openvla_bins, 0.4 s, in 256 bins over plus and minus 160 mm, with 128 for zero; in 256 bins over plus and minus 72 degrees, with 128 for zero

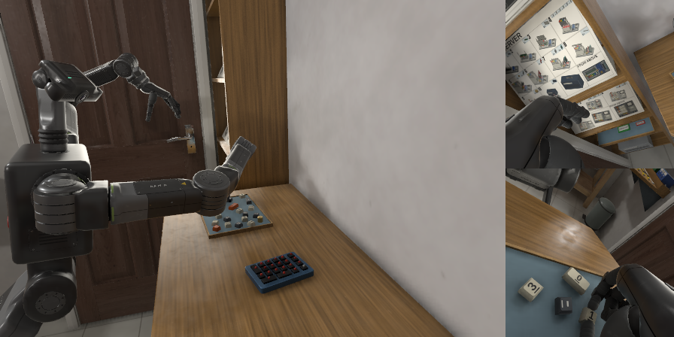R -127 127 1127, 6 96 29, -99 3 10, 5, tips 18 32 106, 19 61 108, 6 44 71, -10 40 62, -21 39 56. L -347 -200 1210, 5 96 29, -87 18 -46, 96, tips 15 12 123, 21 -106 124, 4 -106 125, -13 -107 122, -28 -104 102. Base. Camera 451, -5 -96 -29

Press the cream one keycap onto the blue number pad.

128 125 127 128 128 128 0 128 129 128 128 127 128 128 128 125 128 128 126 128 129 126 128 128 128 128 128 128 255 128 128 128 128 128 128 128 128 128 128 128 128 128 128 128 128 128 128
